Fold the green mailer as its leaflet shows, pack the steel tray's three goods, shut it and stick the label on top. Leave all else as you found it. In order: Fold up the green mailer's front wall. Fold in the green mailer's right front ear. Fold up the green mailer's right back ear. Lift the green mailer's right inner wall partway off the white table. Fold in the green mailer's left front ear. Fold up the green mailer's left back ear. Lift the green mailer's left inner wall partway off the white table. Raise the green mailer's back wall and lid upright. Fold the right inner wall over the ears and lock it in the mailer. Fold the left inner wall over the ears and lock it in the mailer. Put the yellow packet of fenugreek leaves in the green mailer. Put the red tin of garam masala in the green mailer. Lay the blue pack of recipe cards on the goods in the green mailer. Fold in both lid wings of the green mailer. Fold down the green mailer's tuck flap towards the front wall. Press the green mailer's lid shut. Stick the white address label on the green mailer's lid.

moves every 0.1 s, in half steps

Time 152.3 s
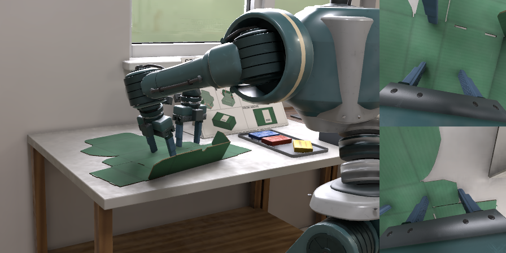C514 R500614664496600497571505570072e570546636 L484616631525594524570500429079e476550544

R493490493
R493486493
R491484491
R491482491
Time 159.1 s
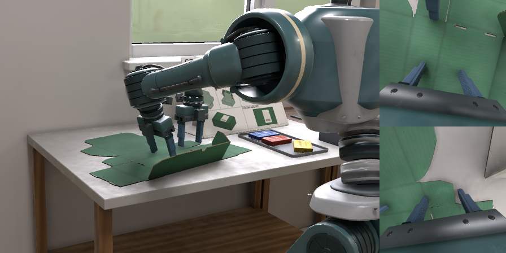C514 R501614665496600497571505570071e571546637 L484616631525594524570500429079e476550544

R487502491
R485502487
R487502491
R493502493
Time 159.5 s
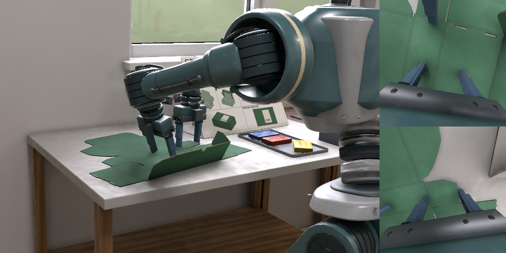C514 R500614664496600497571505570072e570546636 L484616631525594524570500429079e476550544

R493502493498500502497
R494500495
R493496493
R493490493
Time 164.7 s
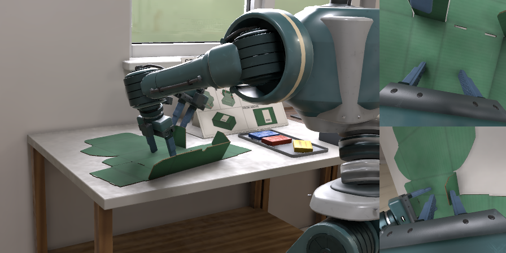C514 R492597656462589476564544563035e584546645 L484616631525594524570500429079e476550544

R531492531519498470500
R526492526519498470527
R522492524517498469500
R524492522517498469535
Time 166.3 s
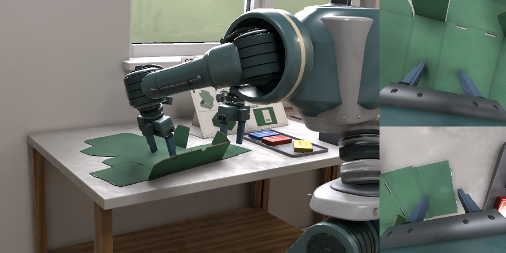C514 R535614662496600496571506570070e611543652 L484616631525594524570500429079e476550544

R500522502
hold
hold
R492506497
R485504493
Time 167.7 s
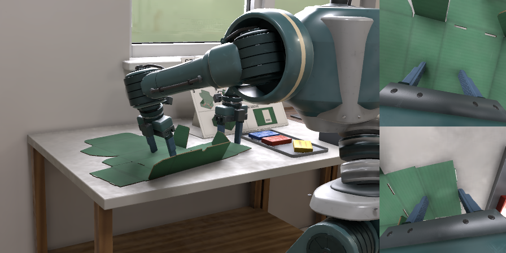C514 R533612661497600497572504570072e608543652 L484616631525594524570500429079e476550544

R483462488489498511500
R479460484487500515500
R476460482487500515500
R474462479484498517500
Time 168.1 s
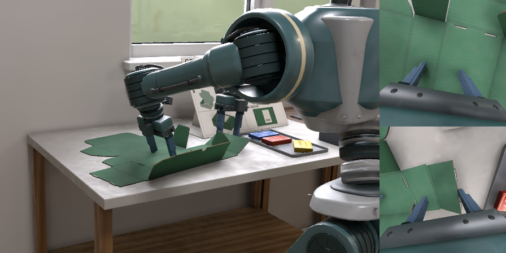C514 R531604659490599490571514569072e611541653 L484616631525594524570500429079e476550544

R476470482485498515500
R492496497491498511500e512498501
R512526517
R522552526
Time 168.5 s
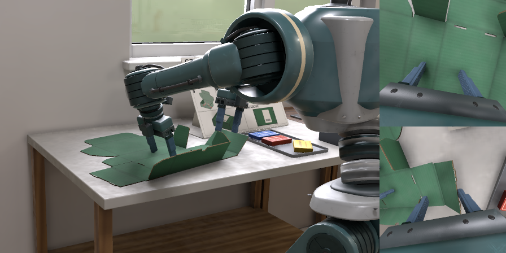C514 R531602658484597484569523568071e614541653 L484616631525594524570500429079e476550544

R520562524498500502500
R513548513
R502530504498500502500
R494512497493500507500
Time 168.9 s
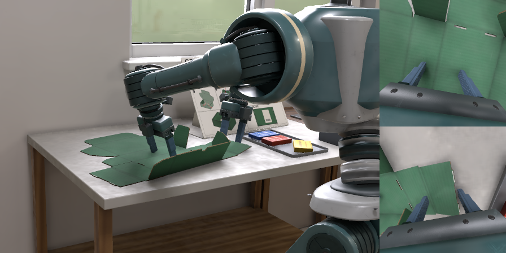C514 R534612661483597483569525568070e615545652 L484616631525594524570500429079e476550544

R490498495487500515500
R491490491480500518500
R491482491478500522500
R489468491478500524500
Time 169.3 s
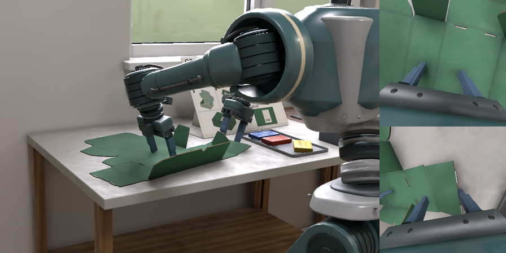C514 R533610660470591471565541564071e619547651 L484616631525594524570500429079e476550544

R485454489478500522500
R478434480482500516500e510488503
R470418473489500509500e499474508
R459416464
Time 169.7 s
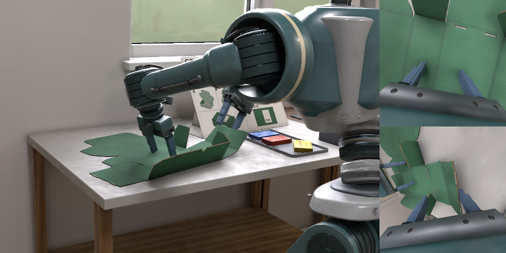C514 R529596656460583461559556558070e622545652 L484616631525594524570500429079e476550544

R452424457498500502494
R446436451500500500500
R439448444502500498494
R437464442504500496500
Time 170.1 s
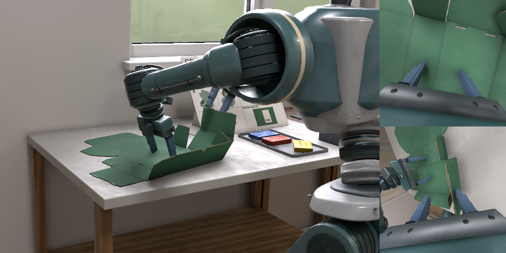C514 R518581645460583461559556558060e614541653 L484616631525594524570500429079e476550544

R439478444505500494500e440482498
R443490446505500494500
R450498453505500494500
R470502473
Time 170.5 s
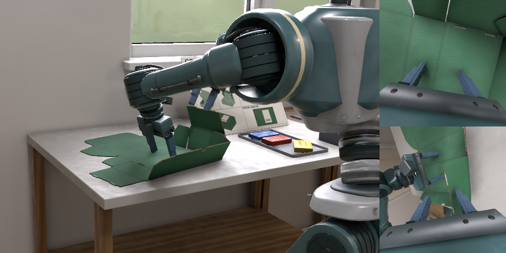C514 R506578634464586465561551561060e601538652 L484616631525594524570500429079e476550544

hold
R498502502500500500500
hold
R501502506
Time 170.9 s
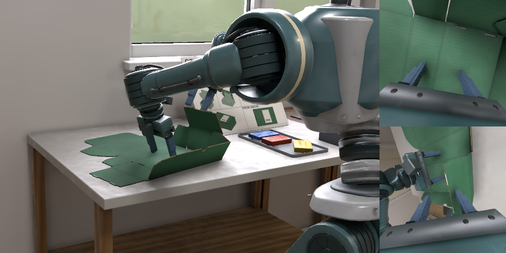C514 R505578632464587465562550561060e599538652 L484616631525594524570500429079e476550544

R518500522502500498500
R537496540504500496507
R546494546507500493500
R546494548509500491505
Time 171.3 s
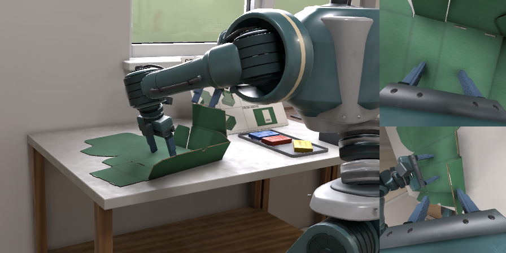C514 R512577639467589468563546562067e605536653 L484616631525594524570500429079e476550544

R544490546513500487500
R538486542515496485500e510468505 L505518494
R510492517515480493500 L498484482500498502500e478486482
R481502490514462503500 L487444465498492502497e458464458
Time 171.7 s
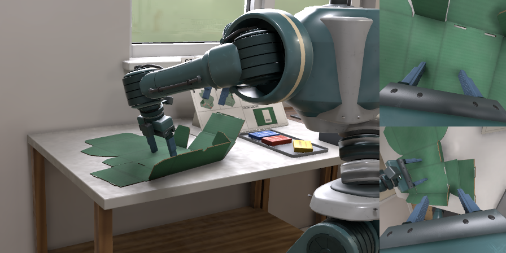C514 R518575647475594476562535570070e607532654 L484615630524594523570499429080e474549543

R468508473513454509500 L475416447497472506500e442450432
R466508473513452511500 L475422427495456508497e441452418
R468508475513452511500 L474432417495448508500e448456411
R468508475513452509500 L474436415493446505496e460458416
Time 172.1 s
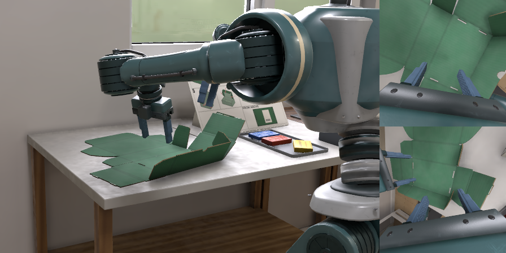C514 R511576641477594477530530590070e599532652 L478598616513596526587502452074e462539526

R468508475513454509500 L476442411493446505500e469462421
R468512477513454511500 L480450412493448505500e477466426
R466520477513452511500 L489470423498452504500
R464530479511454511500 L500492440502458502500
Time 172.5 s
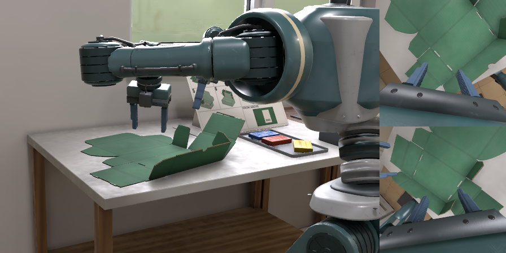C514 R504579636478595478494521598070e592533650 L474587598499597526599505488070e457532510

R462546478511454511500 L507508446502462498500
R460558480511454511500 L511514451502464498500
R458564480511454511500 L511516451504464498500
R460566480511454511500 L511516451504466500500
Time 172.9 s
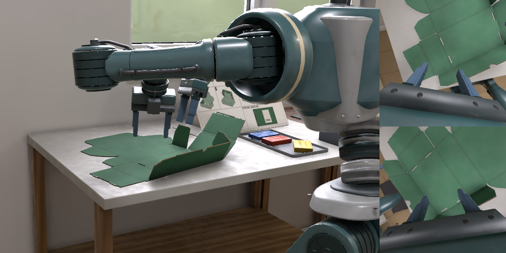C514 R495590631478595478460512591070e583539646 L476590587492596527599504516070e456533500

R462568480511454511500 L513518451504466500500
R463564483511456511500 L513518451504466498500
R471560487509466509500 L511516449504464498500
R481552490505478507500 L511516449504464498500e503502466
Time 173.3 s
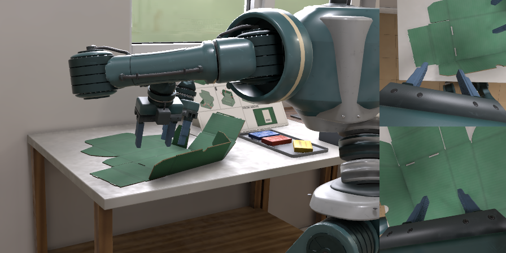C514 R488604628478595478433502574070e575546640 L478593575485595527591503541070e456536492

R490546495 L513516451504464500500
R496540500502496500500e493512489 L513516451504466500500
R498538500e495510489 L513516451504466498500
R500536500500500500500e497514492 L510516453504468498500
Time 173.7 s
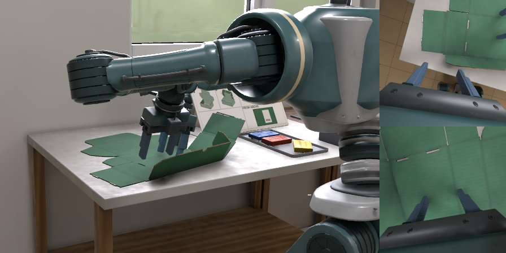C514 R486613627478595478429500571070e573550637 L481597565478594525577501563070e457537485

R500524500 L507510470502480500500
hold
hold
hold
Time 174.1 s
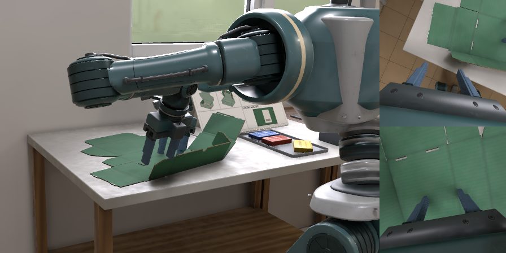C514 R486614627478595478429500571070e573550637 L482598561475594524571501570070e458538483

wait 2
L496502502
L496504504
hold
L498502502
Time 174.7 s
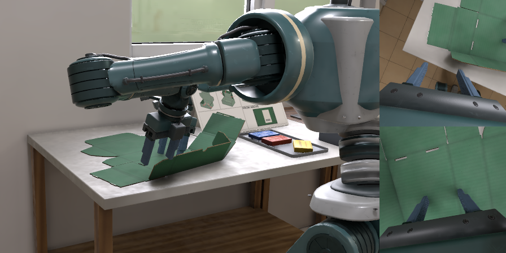C514 R486614627478595478429500571070e573550637 L482598561475594524571501570070e458538483

hold
hold
L491528507
L481552512
L470552521
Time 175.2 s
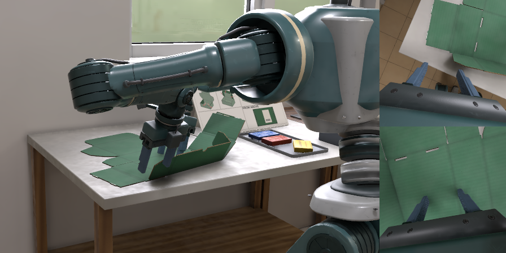C514 R486614627478595478429500571070e573550637 L479605562475594524571501570070e458540483

L463536531
L460510544
L463484555
L478474564
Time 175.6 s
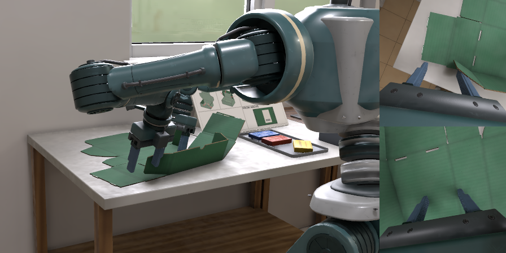C514 R486614627478595478429500571070e573550637 L472606572476594524571501570070e457541489

L498476570e494490566
L520484568
L537492560
L554504547
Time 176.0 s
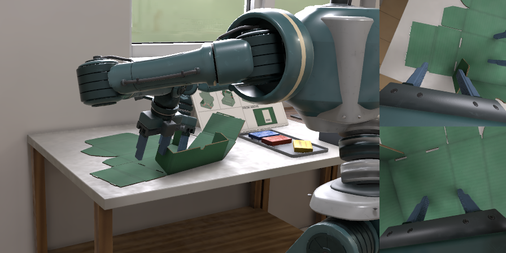C514 R486614627478595478429500571070e573550637 L477602586475594524571501570069e457541504

L557512533
L539512518
hold
hold
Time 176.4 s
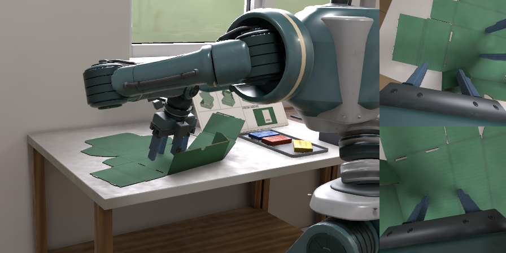C514 R486614627478595478429500571070e573550637 L484604589475594524571501570070e459544511

L498502500
hold
hold
hold
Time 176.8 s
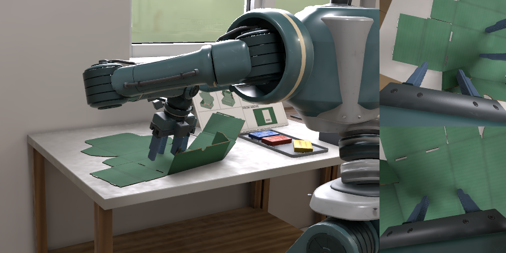C514 R486614627478595478429500571070e573550637 L484604589475594524571501570070e459544511

L461484486
L424466473
L412454470
L417454480498500498500
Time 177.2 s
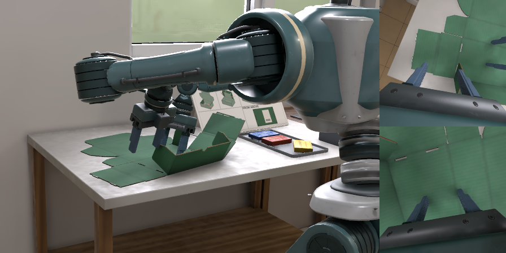C514 R486614627478595478429500571070e573550637 L470596583476594524571500570070e457539501

L426476519493500491500e496474502
L439506557488500483500
L446524579484500478500
L452530582484500476500
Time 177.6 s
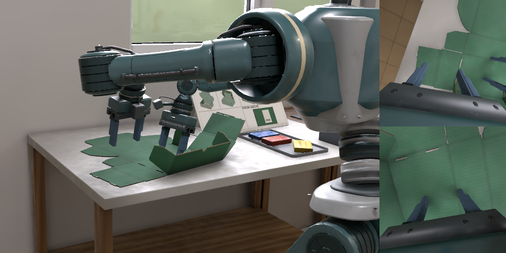C514 R486614627478595478429500571070e573550637 L457597595488598515571497570070e457537509

L457532576484500478500
L461530571486500483500
L468536559489500485500
L476556546491500487500
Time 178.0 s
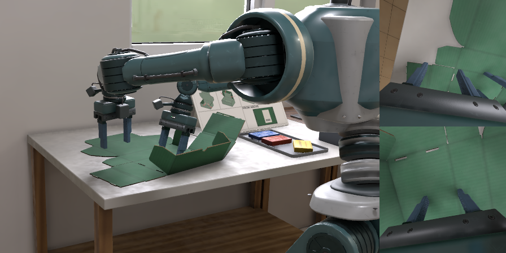C514 R486614627478595478429500571070e573550637 L449604609502600506571494570070e464540531

L485566529495500493500
L493558513
L498546504
L498540500
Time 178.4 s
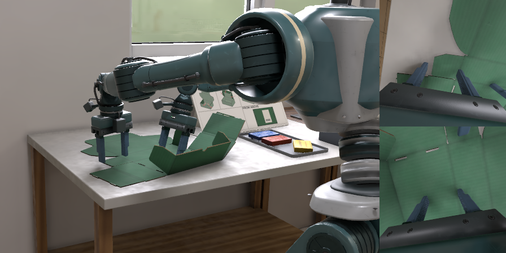C514 R486614627478595478429500571070e573550637 L448615611504600505571494570070e470545539

L498530502
L500518502
hold
hold
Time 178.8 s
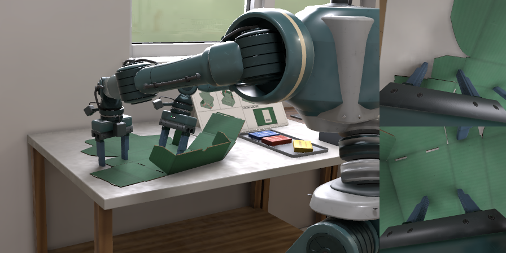C514 R486614627478595478429500571070e573550637 L448617611503600504571495571070e471546540

L509506507
L517502514
L519502516
L511502511
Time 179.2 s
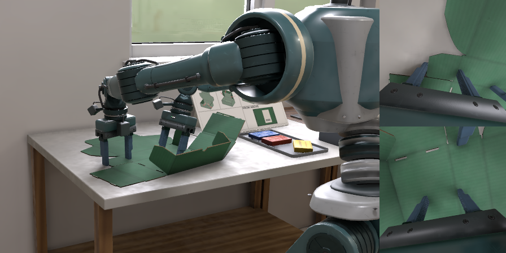C514 R486614627478595478429500571070e573550637 L451617613503600504571495571071e472547541

L507502509
hold
L505500507
L505496507
L507490507
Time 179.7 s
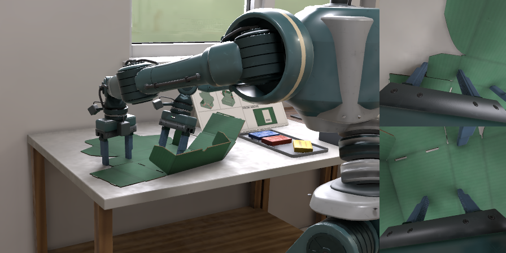C514 R486614627478595478429500571070e573550637 L451616613503600504571495571071e472546541

L507488509e496486502
L507486509
L509482509
L511480511
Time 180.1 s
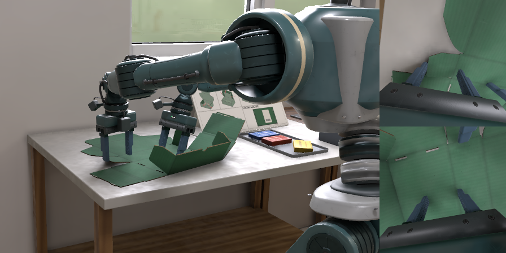C514 R486614627478595478429500571070e573550637 L451613613503600504571495571071e471544541

L511482511
L504492504
L496506498
L493524493
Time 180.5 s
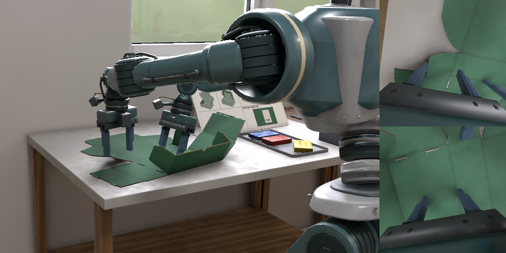C514 R486614627478595478429500571070e573550637 L451610613503600504571495570070e470543540

L493534493
L494530497
L500520504
L505512509
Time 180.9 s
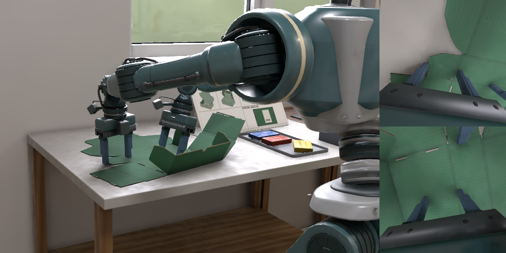C514 R486614627478595478429500571070e573550637 L451616613504600504571494570070e471546540

L507504511502500498500
L509496511513502491500
L507488509526502482500
L507482507532500479500
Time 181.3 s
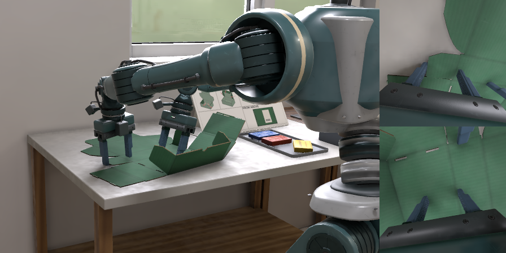C514 R486614627478595478430500571070e573550637 L451615613509599513570485569071e469547536

L507478507532498479500
L507476509532498477500
L509474509534498475500
L509474509534498475500
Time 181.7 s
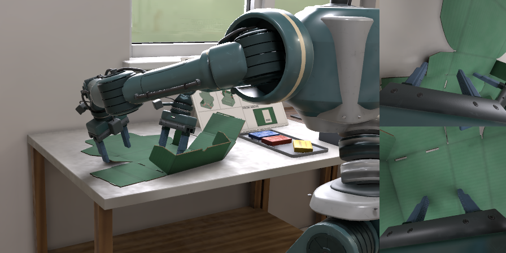C514 R486614627478595479430500571070e573550637 L451610613522591536565459564071e464550524

L511472511534498477500e492518455
L511470511532496477500e494514459
L511468511528496478496
L516470518522496484500
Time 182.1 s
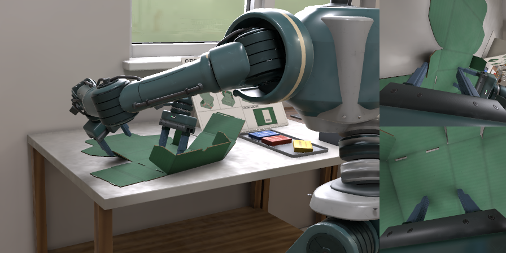C514 R486614627478595478430500571070e573550637 L453603615534576556555436554067e463553515

L524476526515498489486
L525488528
L524498526502500496481
L520506522
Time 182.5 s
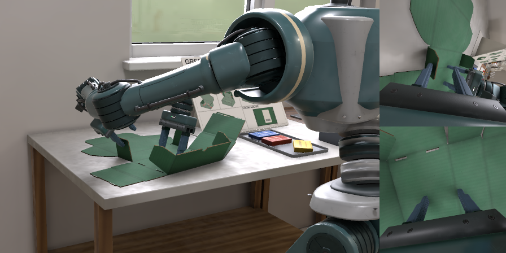C514 R486614627478595478430500571070e573550637 L458600620537570561551430550044e463555516

L518510522500500500491
L520514522
L522516524
L522520524
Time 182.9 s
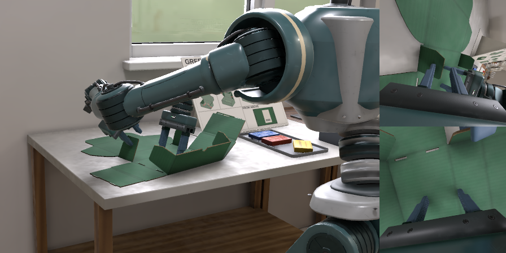C514 R486614627478595478430500571070e573550637 L463602625537570561551430550035e465556520

L518524522
L516526520
L514526517
L509518513
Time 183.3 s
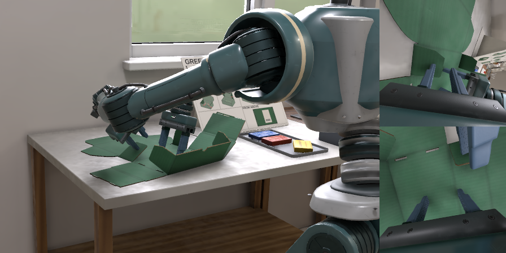C514 R486614627478595478430500571070e573550637 L467606629537570561551430550035e468558524

hold
hold
hold
hold
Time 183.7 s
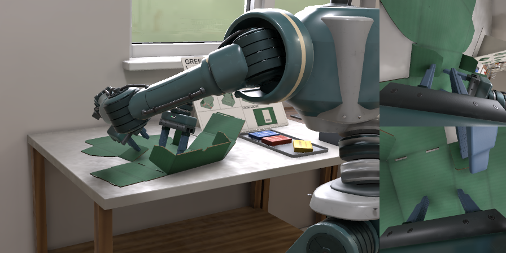C514 R486614627478595478430500571070e573550637 L467607629537570561551430550035e468559524

L489484491487502507500
L478468480476504516500
L468468473472504520500
L467480469470504519500e485446515
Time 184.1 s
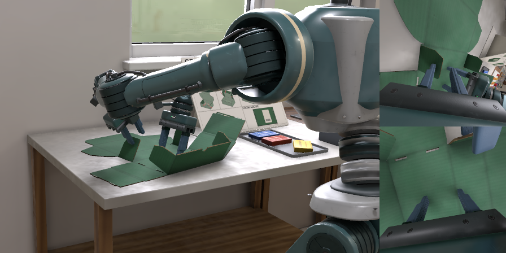C514 R486614627478595478430500571070e573550637 L463601625530583548560445559035e465551525

L465486469470504519500e490452517
L463490466470504519513
L469494471470502517500
L472492475468502517522
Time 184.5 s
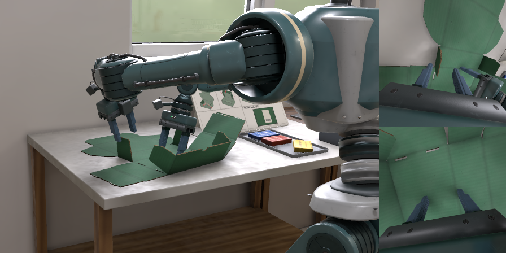C514 R486614627478595478430500571070e573550637 L456598618518595527567468567052e464543529

L478492478468502519500
L478492476470502519513
L481500464476502516500
L487508449481500510500
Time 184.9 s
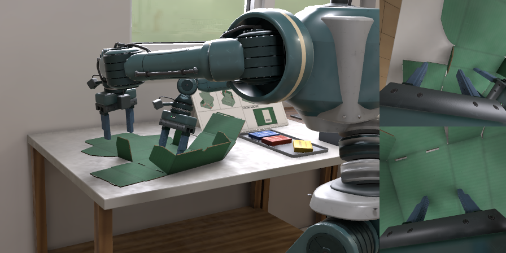C514 R486614627478595478430500571070e573550637 L452597610505600507571491570070e465537534

L493524427489500505500
L500534412496500502500e466508412
L503542404e469506401
L504540408e478510408
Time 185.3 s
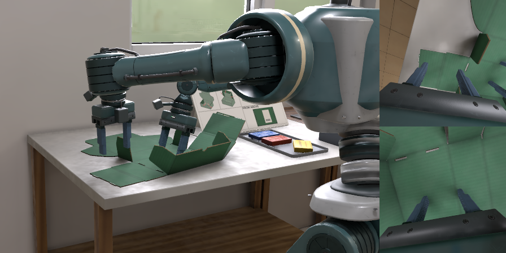C514 R486614627478595478430500571070e573550637 L452603591503600504571495570070e459538517

L502542414
L503544426
L502542454
L500538482
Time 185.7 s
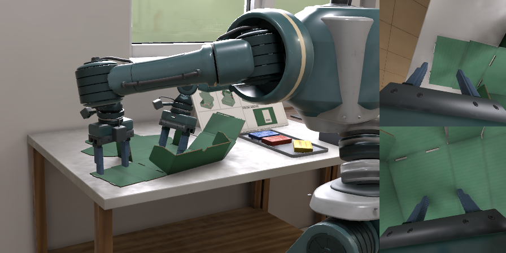C514 R486614627478595478430500571070e573550637 L452612578504600505571494570070e457541502

L498536496
L498534500
L498522502
hold
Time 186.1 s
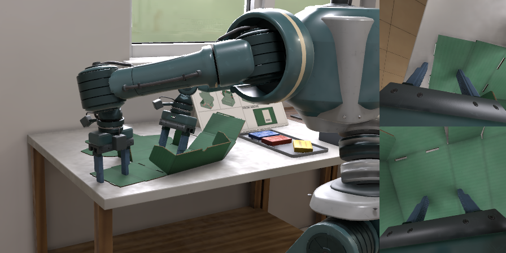C514 R486614627478595478430500571070e573550637 L452616577503600504571495570069e458544502

hold
L503504510
L508502519
L512502521
